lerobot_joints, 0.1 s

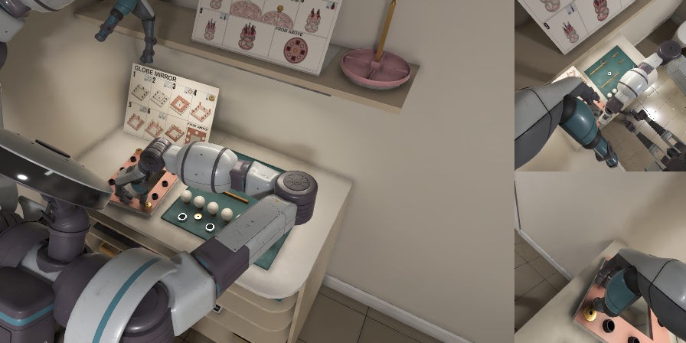R joints 117 21 -92 117 86 -52 -5, 492 200 50, 0 0 -100, -18 98 0, 31, tips 20 35 153, 34 86 155, 9 86 154. L joints 163 39 -88 82 132 -115 45, 575 154 587, -68 0 -74, -71 27 65, 119, tips 21 14 152, 30 -130 154, 6 -130 154. Torso joints 352. Base. Camera -89 -512 1017, 65 28 -70, 42 -91 3
{"right_j1.pos": 116.7, "right_j2.pos": 21.3, "right_j3.pos": -92.0, "right_j4.pos": 117.1, "right_j5.pos": 86.4, "right_j6.pos": -52.1, "right_j7.pos": -5.4, "right_grip.pos": 26, "right_thumb_x.pos": 19.6, "right_thumb_y.pos": 35.0, "right_thumb_z.pos": 152.5, "right_index_x.pos": 34.2, "right_index_y.pos": 85.9, "right_index_z.pos": 154.9, "right_middle_x.pos": 9.2, "right_middle_y.pos": 86.2, "right_middle_z.pos": 154.2, "left_j1.pos": 162.6, "left_j2.pos": 38.7, "left_j3.pos": -88.0, "left_j4.pos": 82.0, "left_j5.pos": 132.2, "left_j6.pos": -115.4, "left_j7.pos": 45.5, "left_grip.pos": 100, "left_thumb_x.pos": 21.4, "left_thumb_y.pos": 13.6, "left_thumb_z.pos": 151.9, "left_index_x.pos": 29.9, "left_index_y.pos": -129.6, "left_index_z.pos": 153.6, "left_middle_x.pos": 5.8, "left_middle_y.pos": -130.2, "left_middle_z.pos": 154.5, "t1.pos": 352.0, "forward.pos": 0.0, "left.pos": 0.0, "turn_left.pos": 0.0}

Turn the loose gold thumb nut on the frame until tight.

{"right_j1.pos": 116.5, "right_j2.pos": 22.0, "right_j3.pos": -91.6, "right_j4.pos": 116.1, "right_j5.pos": 87.6, "right_j6.pos": -52.3, "right_j7.pos": -7.7, "right_grip.pos": 30, "right_thumb_x.pos": 21.6, "right_thumb_y.pos": 30.0, "right_thumb_z.pos": 153.5, "right_index_x.pos": 34.2, "right_index_y.pos": 85.1, "right_index_z.pos": 154.9, "right_middle_x.pos": 9.3, "right_middle_y.pos": 86.3, "right_middle_z.pos": 154.2, "left_j1.pos": 162.5, "left_j2.pos": 38.7, "left_j3.pos": -88.0, "left_j4.pos": 82.0, "left_j5.pos": 132.2, "left_j6.pos": -115.4, "left_j7.pos": 45.5, "left_grip.pos": 100, "left_thumb_x.pos": 21.4, "left_thumb_y.pos": 13.5, "left_thumb_z.pos": 151.9, "left_index_x.pos": 29.9, "left_index_y.pos": -129.6, "left_index_z.pos": 153.6, "left_middle_x.pos": 5.8, "left_middle_y.pos": -130.1, "left_middle_z.pos": 154.5, "t1.pos": 352.0, "forward.pos": 0.0, "left.pos": -0.1, "turn_left.pos": 0.0}
